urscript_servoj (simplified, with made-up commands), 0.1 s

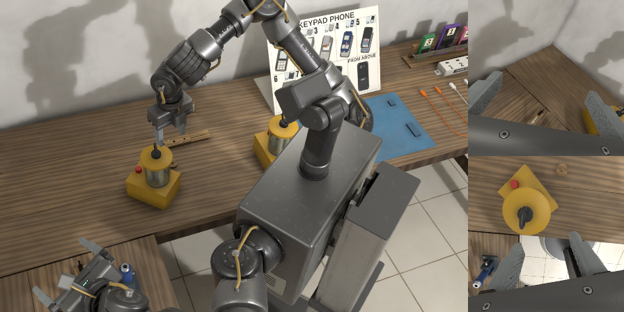R joints 132 2 -112 103 -60 37 29, 454 -18 267, 1 0 -100, -29 -96 0, 60. L joints 82 124 -38 143 -47 13 -41, 335 472 413, 90 -16 -40, -8 -97 21, 110. Torso joints 677. Base. Camera -173 770 1405, 31 -56 -77, -84 -55 7
right: servoj([2.3123, 0.0408, -1.9518, 1.7958, -1.0551, 0.6389, 0.5042])
right: rq_move(116)
left: servoj([1.4253, 2.1719, -0.6640, 2.4966, -0.8152, 0.2278, -0.7152])
left: rq_move(0)
set_torso([0.677])
set_base([0.000, 0.000, 0.0000])

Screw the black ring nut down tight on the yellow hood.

right: servoj([2.3338, 0.0877, -1.9105, 1.8920, -1.0639, 0.6349, 0.5608])
left: servoj([1.4274, 2.1712, -0.6710, 2.4934, -0.8150, 0.2268, -0.7205])
